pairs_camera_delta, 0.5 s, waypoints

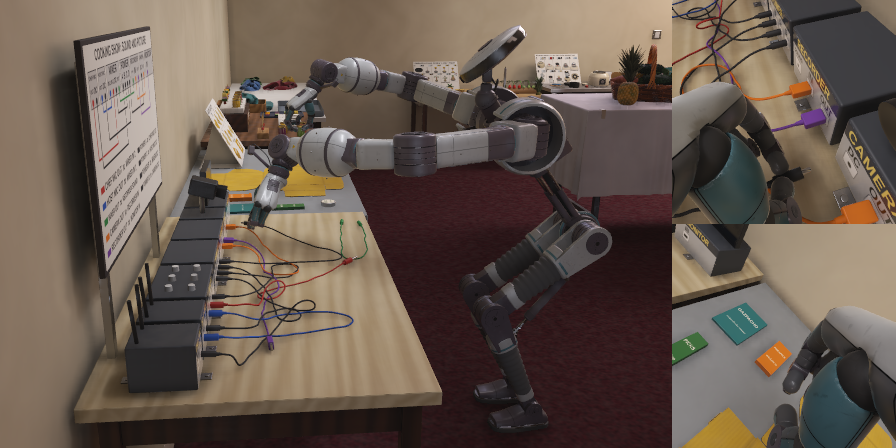R -140 -356 2700, 0 95 31, -89 14 -43, 4, tips 24 41 134, 26 76 136, 8 54 93. L -256 6 2122, -42 81 41, -9 -48 87, 0, tips 26 -43 133, 28 -68 136, 9 -56 77. Base. Camera 702, 0 -95 -30

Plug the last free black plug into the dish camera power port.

R: position x=+0 y=+0 z=+0 grip=+1 thumb thumb_x=+0 thumb_y=+0 thumb_z=+0 index index_x=+0 index_y=+0 index_z=+0 middle middle_x=+0 middle_y=+0 middle_z=-1 | L: position x=-24 y=+15 z=+2 rotation rx=+0.2 ry=+0.5 rz=-6.0 thumb thumb_x=+1 thumb_y=-9 thumb_z=-4 index index_x=+1 index_y=+8 index_z=-4 middle middle_x=+0 middle_y=+0 middle_z=+0 | base forward=+0 left=+0 turn_left=+0.0
